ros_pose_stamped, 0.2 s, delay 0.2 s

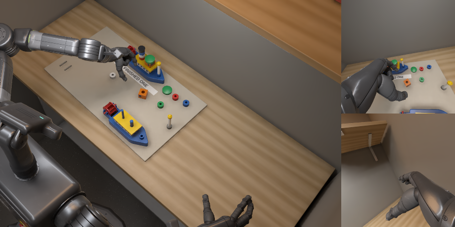R 328 -473 405, 86 38 -33, 49 -80 34, 96, tips 15 -12 123, 21 106 124, 4 106 125, -13 107 122, -28 104 102. L 555 138 224, 10 -37 -92, -96 -28 1, 45, tips 15 -6 125, 15 -87 126, 6 -44 74, -10 -41 65, -21 -40 59. Base. Camera -60 -574 1405, 41 33 -85, 67 -74 3
right_pose: {position: {x: 0.3276, y: -0.4729, z: 0.4047}, orientation: {x: -0.754, y: -0.314, z: -0.577, w: 0.014}}
right_gripper: {position: 0.0960}
right_thumb: {thumb_x: 0.0149, thumb_y: -0.0120, thumb_z: 0.1231}
right_index: {index_x: 0.0211, index_y: 0.1056, index_z: 0.1242}
right_middle: {middle_x: 0.0039, middle_y: 0.1063, middle_z: 0.1253}
right_ring: {ring_x: -0.0125, ring_y: 0.1067, ring_z: 0.1216}
right_little: {little_x: -0.0281, little_y: 0.1044, little_z: 0.1022}
left_pose: {position: {x: 0.5549, y: 0.1382, z: 0.2236}, orientation: {x: 0.786, y: -0.587, z: 0.153, w: 0.122}}
left_gripper: {position: 0.0446}
left_thumb: {thumb_x: 0.0150, thumb_y: -0.0060, thumb_z: 0.1246}
left_index: {index_x: 0.0152, index_y: -0.0875, index_z: 0.1257}
left_middle: {middle_x: 0.0061, middle_y: -0.0437, middle_z: 0.0740}
left_ring: {ring_x: -0.0096, ring_y: -0.0409, ring_z: 0.0651}
left_little: {little_x: -0.0212, little_y: -0.0396, little_z: 0.0588}
base: {forward: 0.0000, left: 0.0000, turn_left: 0.000}

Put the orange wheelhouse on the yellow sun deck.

right_pose: {position: {x: 0.3283, y: -0.4735, z: 0.4042}, orientation: {x: -0.754, y: -0.315, z: -0.577, w: 0.014}}
left_pose: {position: {x: 0.6087, y: 0.1261, z: 0.1273}, orientation: {x: 0.836, y: -0.519, z: 0.154, w: 0.095}}
left_gripper: {position: 0.0451}
left_thumb: {thumb_x: 0.0154, thumb_y: -0.0054, thumb_z: 0.1245}
left_index: {index_x: 0.0152, index_y: -0.0877, index_z: 0.1257}
left_middle: {middle_x: 0.0061, middle_y: -0.0435, middle_z: 0.0734}
left_ring: {ring_x: -0.0096, ring_y: -0.0399, ring_z: 0.0660}
left_little: {little_x: -0.0212, little_y: -0.0386, little_z: 0.0597}
base: {forward: 0.0000, left: 0.0001, turn_left: 0.000}
